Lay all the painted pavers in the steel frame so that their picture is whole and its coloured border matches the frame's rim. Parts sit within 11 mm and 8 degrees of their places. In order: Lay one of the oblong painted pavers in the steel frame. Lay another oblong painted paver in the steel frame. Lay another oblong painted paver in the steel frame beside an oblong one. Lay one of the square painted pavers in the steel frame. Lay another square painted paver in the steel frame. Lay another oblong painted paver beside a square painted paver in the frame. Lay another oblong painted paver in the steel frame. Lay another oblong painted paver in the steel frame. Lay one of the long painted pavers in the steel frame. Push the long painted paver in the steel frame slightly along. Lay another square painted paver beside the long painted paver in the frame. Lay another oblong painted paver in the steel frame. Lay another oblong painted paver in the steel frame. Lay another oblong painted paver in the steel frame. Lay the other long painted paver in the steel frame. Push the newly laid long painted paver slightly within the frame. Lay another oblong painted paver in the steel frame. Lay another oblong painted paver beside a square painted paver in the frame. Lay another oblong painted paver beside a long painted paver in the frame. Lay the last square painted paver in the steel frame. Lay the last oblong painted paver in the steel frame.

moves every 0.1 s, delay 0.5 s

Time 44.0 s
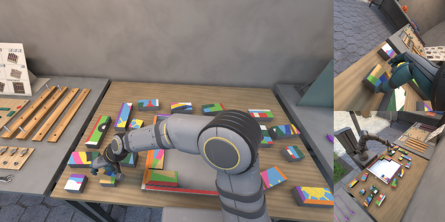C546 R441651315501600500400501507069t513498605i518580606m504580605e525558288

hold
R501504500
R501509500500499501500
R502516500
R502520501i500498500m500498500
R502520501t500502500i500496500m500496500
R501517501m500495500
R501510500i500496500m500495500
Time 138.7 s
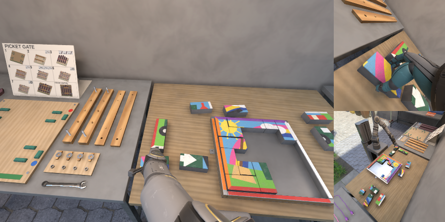C546 R486659329500600500500500600063t513503605i518577606m503578605e507556250

Rt501520499i500489499m500494499
Rt502531496i500481498m500490498
Rt502530495i499480498m500489498
R501499500t502532494i499479497m501487498
R502494501500501500500t502531494
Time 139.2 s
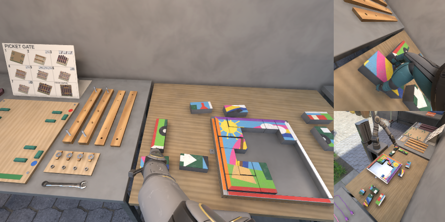C546 R486660329500600500500500600057t512503605i518573606m503572606e506557251

R506487503500502500500
R517476508500507500500
R531467514500512500500
R549464521500520500500
R563464526500526500500
R572472529500530500500
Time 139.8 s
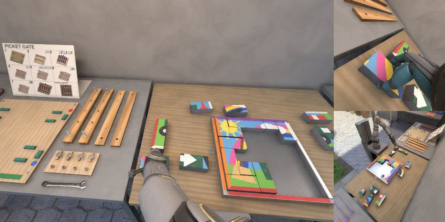C546 R487660329500600500501500600053t513506605i518571606m504572605e506557250

R577481529500531500500
R578490529500532500500
R579496528500532499500
R578498526500532499500
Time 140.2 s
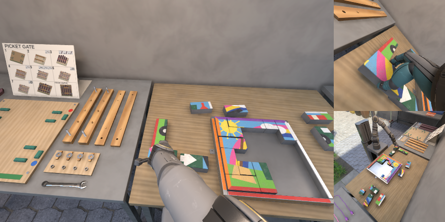C546 R497650333500600500515500599053t513506605i518571606m504572606e515553250

R578499523501532499500
R577499521501532500500
R577499519501531500500
R578499517500532500500
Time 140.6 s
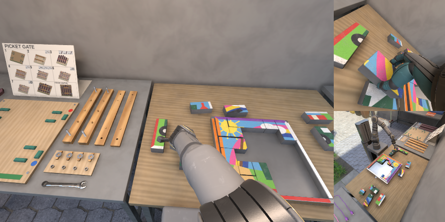C546 R522644342499600500549501587053t513506605i518571606m504572606e519551254

R579499515500532500500
R581498512500533499500
R581498511500533499500
R581498509500532499500
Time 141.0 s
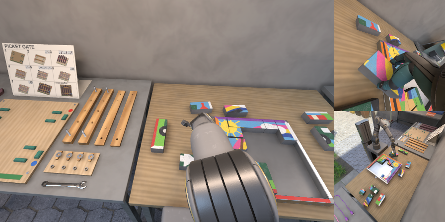C546 R544644349500600500574500568053t513506605i518571606m504572606e517553265

R576499508501531500500
R564499505501525500500
R548499503501519500500
R529501501500511500500
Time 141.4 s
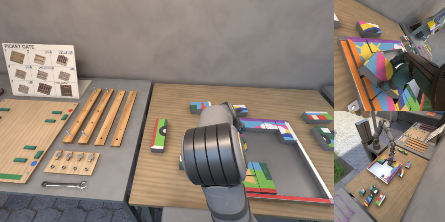C546 R573645354500600500595500532053t513506605i518571606m504572606e517557281

R514503501
R505503500
hold
R500498500501500499500
